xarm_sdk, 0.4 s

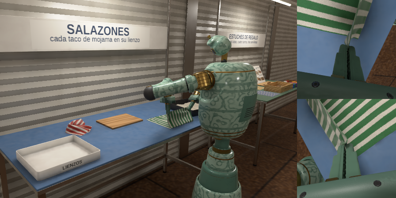R 364 -90 100, 8 61 -79, 91 -37 -20, 2. L 369 159 116, -12 0 -99, -99 -3 12, 2. Base. Camera -795 1474 643, 70 -67 -24, -69 -73 2
right.set_servo_cartesian([363.5, -89.9, 100.5, -166.0, -35.9, 59.6])
right.set_gripper_position(15)
left.set_servo_cartesian([369.3, 158.7, 116.5, 173.2, 0.3, -88.5])
left.set_gripper_position(15)
base.move(0.0, 0.0, 0.0)

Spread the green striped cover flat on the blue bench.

right.set_servo_cartesian([382.6, -92.8, 86.2, -155.8, -29.7, 42.9])
right.set_gripper_position(3)
left.set_servo_cartesian([392.3, 158.3, 100.2, 167.5, 0.5, -88.6])
left.set_gripper_position(0)
base.move(0.0, 0.2, 0.0)
